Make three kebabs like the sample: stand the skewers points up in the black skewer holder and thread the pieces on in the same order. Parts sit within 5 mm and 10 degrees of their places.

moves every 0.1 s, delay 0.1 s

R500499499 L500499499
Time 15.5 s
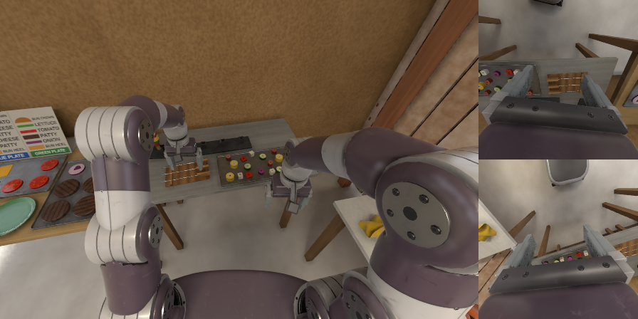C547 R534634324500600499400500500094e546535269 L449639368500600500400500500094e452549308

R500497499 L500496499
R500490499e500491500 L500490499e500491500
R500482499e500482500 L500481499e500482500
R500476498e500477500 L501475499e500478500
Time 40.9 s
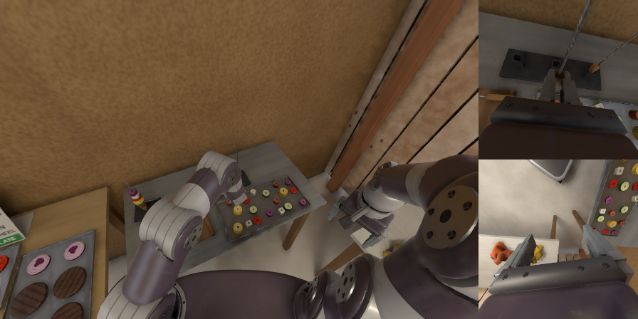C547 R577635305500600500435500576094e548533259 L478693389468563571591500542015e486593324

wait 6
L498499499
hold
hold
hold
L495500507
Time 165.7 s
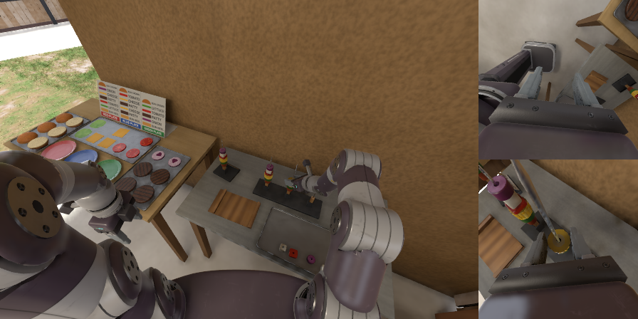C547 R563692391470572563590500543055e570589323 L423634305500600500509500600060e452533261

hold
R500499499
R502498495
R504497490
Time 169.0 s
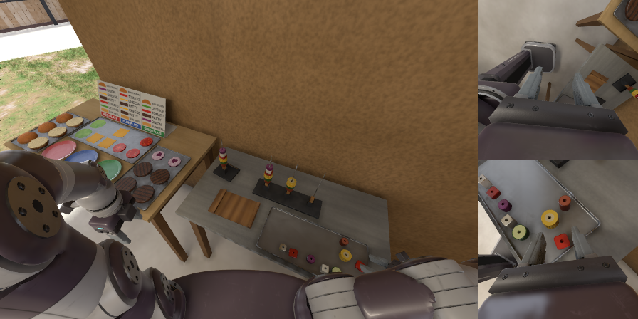C547 R626712305461572558583499556052e621606267 L423634305500600500509500600060e452533261

hold
hold
hold
R499499501
R498499502
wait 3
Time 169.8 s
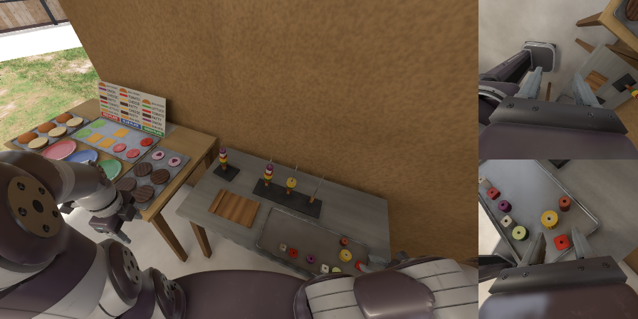C547 R626712305462572558583499556052e621606268 L423634305500600500509500600060e452533261

R498505502500497500500
R497513504500495500500
R497521504500495500500
R498524503500497500500
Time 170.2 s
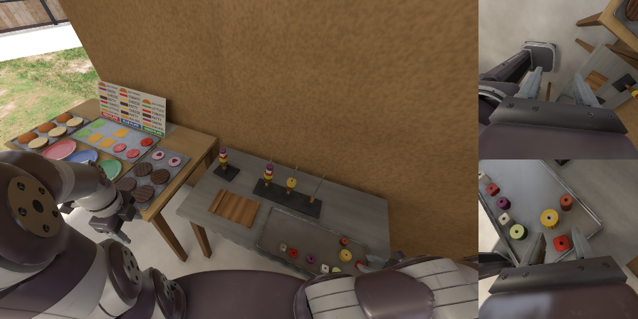C547 R625716307459572556580500560052e621610269 L423634305500600500509500600060e452533261

R498520502500498500500
R499513500
R499506499
hold
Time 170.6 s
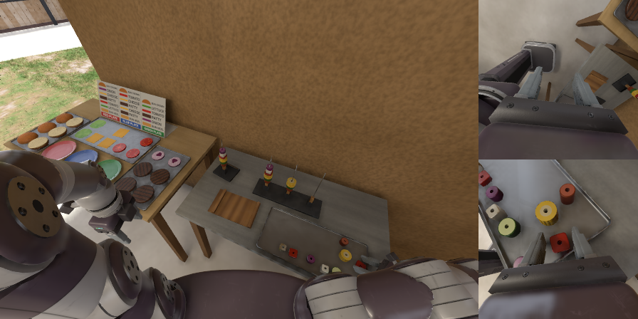C547 R625724307457571555578500562052e622619270 L423634305500600500509500600060e451533261

hold
R499499500499500500480
hold
hold
hold
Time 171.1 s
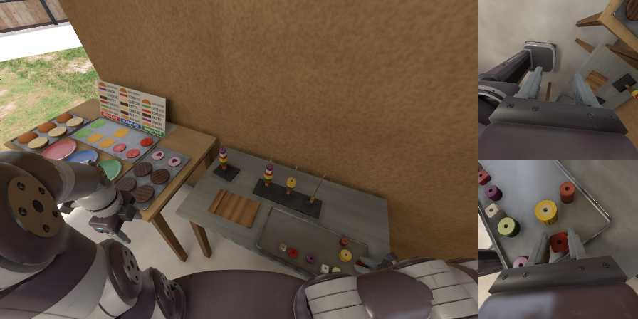C547 R625724307457572554578500562035e622619270 L423634305500600500509500600060e452533261

R499498500
R498489500500500500497
R496480501
R486477506500499500500
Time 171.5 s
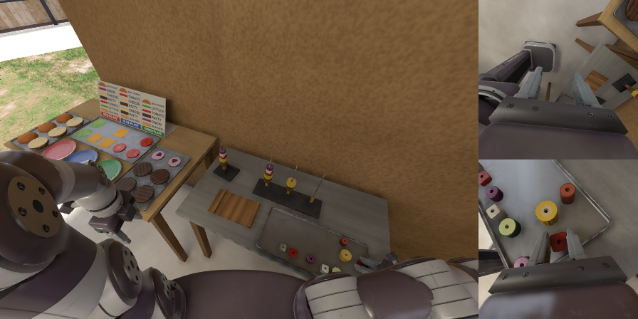C547 R624722307457572554579500562034e621617270 L423634305500600500509500600060e451533261

R474479512501497500500
R461487518501496500500
R453495523500495500500
R449498524500495500500
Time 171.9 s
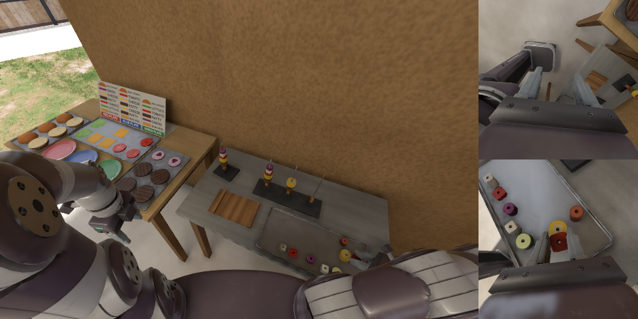C547 R615715312455572553576500564034e619607275 L423634305500600500509500600060e452533261

R450500523500495501500
R458507519501496501500
R469514514501497500500
R483518507
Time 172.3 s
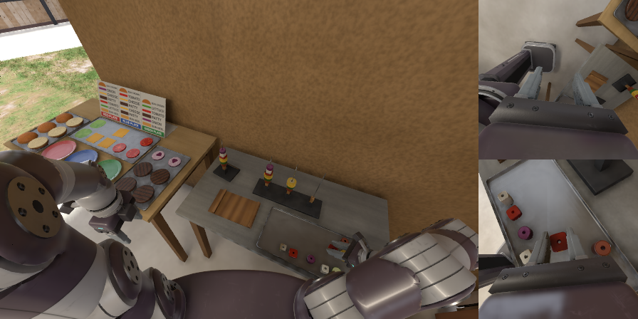C547 R595716321452572550572500570034e613605286 L423634305500600500509500600060e452533261

R494519502
R500514500
R500507500500500500518
hold
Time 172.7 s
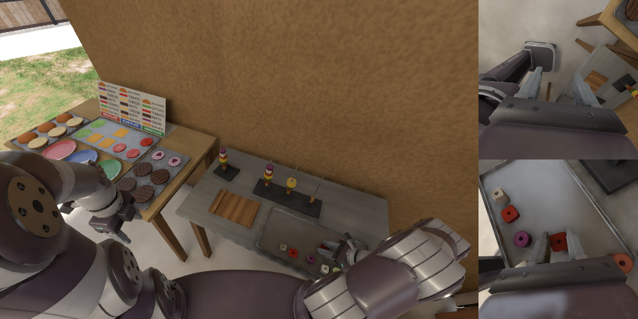C547 R590723323451572549571500571034e611612289 L423634305500600500509500600060e452533261

hold
hold
R500497499
R500490499
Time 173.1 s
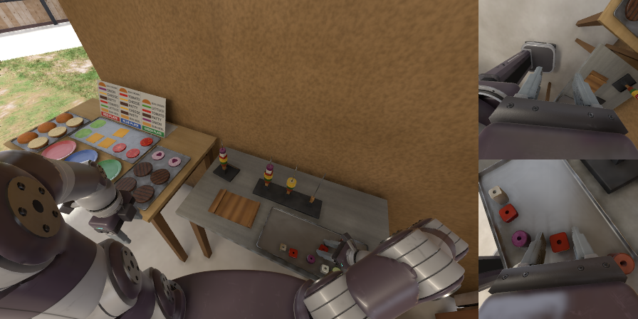C547 R590724323451572549571500571052e611613290 L423634305500600500509500600060e452533261

R499482500500501500506
R499480500500506500500
R500483500500511500500
R500488500501515500500
